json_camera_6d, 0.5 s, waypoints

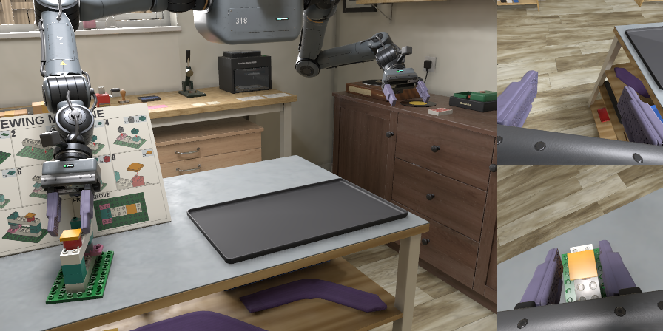R -315 108 798, 13 89 -45, -99 8 -13, 44. L 497 -205 1401, 11 76 -64, -99 10 -5, 94. Base. Camera 471, -3 -95 -32
{"right": {"position": [-0.315, 0.108, 0.798], "rotation": [0.081, -0.458, -0.885, -0.989, 0.076, -0.129], "gripper": 0.044}, "left": {"position": [0.497, -0.205, 1.401], "rotation": [-0.025, -0.645, -0.763, -0.993, 0.103, -0.055], "gripper": 0.094}, "base": [0.000, 0.000, 0.000]}

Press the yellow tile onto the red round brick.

{"right": {"position": [-0.322, 0.014, 0.798], "rotation": [0.081, -0.458, -0.885, -0.989, 0.076, -0.129], "gripper": 0.044}, "left": {"position": [0.497, -0.205, 1.401], "rotation": [-0.025, -0.646, -0.763, -0.993, 0.103, -0.055], "gripper": 0.094}, "base": [0.000, 0.000, 0.000]}
